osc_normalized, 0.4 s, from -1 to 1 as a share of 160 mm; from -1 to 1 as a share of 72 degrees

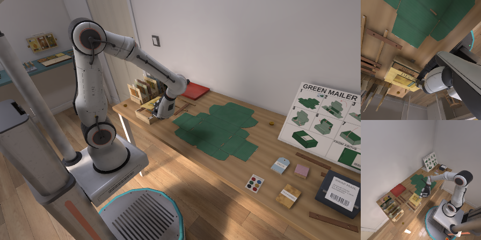R 442 100 126, 3 96 -29, -17 -28 -95, 0, tips 23 59 176, 25 75 178, 9 64 89, -15 61 79, -31 60 72. Base. Camera -144 -701 749, 55 58 -60, 66 -74 -10

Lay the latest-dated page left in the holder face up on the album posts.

[0.017, 0.187, 0.040, 0.007, -0.009, 0.007, 1.00, 0.000, 0.000, 0.000, 0.000, 0.000, 0.000, 0.000, 0.000, 0.000, 0.000, 0.000, 0.000, 0.000, 0.000, 0.000, 0.000, 0.000, 0.000]
